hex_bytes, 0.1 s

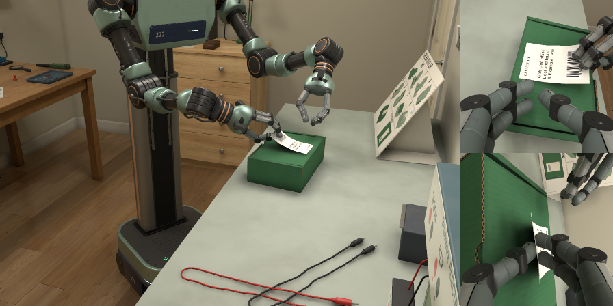R 133 493 1242, 90 43 10, 44 -87 -23, 0, tips 0 -7 145, 12 6 146, -12 8 146. L 238 463 1291, -29 70 -65, -94 -10 32, 4, tips 0 11 146, 12 -10 147, -12 -10 147. Base. Camera 601, 0 41 91, 100 0 0

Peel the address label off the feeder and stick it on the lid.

800800800800800800FFF800800800800800800800800800800800800800800800F7E800800800800800800800800800800800800
